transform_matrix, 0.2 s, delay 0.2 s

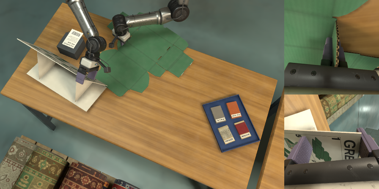R 752 -39 238, 74 -7 -67, 66 -9 75, 94. L 377 -37 26, 0 1 -100, -31 -95 -1, 3. Base. Camera 1195 455 1449, -36 -16 -92, -39 92 -1
right matrix: 0.110 0.661 0.742 0.752 0.994 -0.085 -0.071 -0.039 0.016 0.745 -0.667 0.238; gripper: 0.094
left matrix: 0.952 -0.307 0.003 0.377 -0.307 -0.952 0.009 -0.037 0.000 -0.009 -1.000 0.026; gripper: 0.003
base: 0.000 0.000 0.000

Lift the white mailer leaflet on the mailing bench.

right matrix: 0.097 0.690 0.718 0.733 0.995 -0.066 -0.071 -0.037 -0.001 0.721 -0.693 0.216
left matrix: 0.946 -0.325 0.001 0.379 -0.325 -0.946 0.003 -0.041 0.000 -0.003 -1.000 0.018; gripper: 0.000
